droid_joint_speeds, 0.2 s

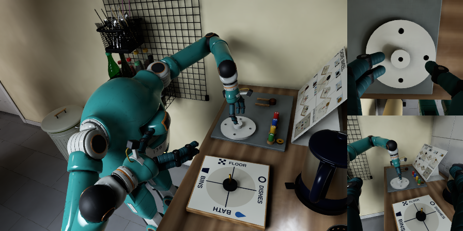R joints 31 56 32 122 130 -72 65, 344 -217 353, 22 97 -7, 98 -22 4, 126, tips 0 -75 146, 12 74 147, -12 74 147. L joints 85 84 -63 128 -90 84 -26, 403 254 95, 19 0 -98, -3 -100 -1, 60, tips 0 39 145, 12 -38 146, -12 -38 146. Torso joints 471. Base. Camera 616 -606 777, -43 68 -59, 89 44 -15

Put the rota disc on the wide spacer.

[0.00, 0.00, 0.00, 0.01, 0.00, 0.00, 0.00, 0.00, 0.000, 0.000, 0.000, 0.000, 0.000, 0.000, 0.000, 0.000, 0.000, -0.06, 0.08, -0.01, 0.00, 0.00, -0.04, -0.08, 0.52, 0.000, 0.000, 0.000, 0.000, 0.000, 0.000, 0.000, 0.000, 0.000, 0.000, 0.000, 0.000, 0.00]
